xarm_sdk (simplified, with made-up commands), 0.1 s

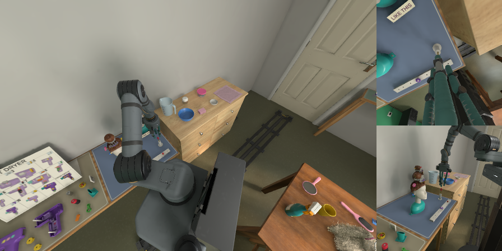R 407 -303 162, 0 0 -100, -25 -97 0, 31. Base. Camera -31 100 978, 24 -56 -79, -92 -39 0
arm.set_servo_cartesian([406.7, -302.8, 161.7, -179.8, 0.3, -14.6])
arm.set_gripper_position(207)
base.move(0.0, 0.0, 0.0)

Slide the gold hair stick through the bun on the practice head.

arm.set_servo_cartesian([407.1, -303.0, 158.4, -180.0, 0.3, -14.7])
base.move(0.1, 0.0, 0.0)
